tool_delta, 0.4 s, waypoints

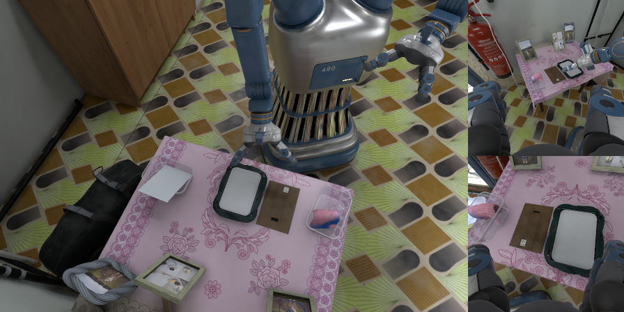R 40 793 421, 3 74 -67, -98 15 12, 115, tips 0 -84 107, 15 83 109, -16 81 112. L 365 582 526, -63 44 -64, -72 -2 69, 115, tips 0 72 116, 15 -71 117, -15 -71 117. Camera 909, -5 87 48, 100 6 0

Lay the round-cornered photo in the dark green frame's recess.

R522533434500499493500t500500500i500500500m501503498 L500500500
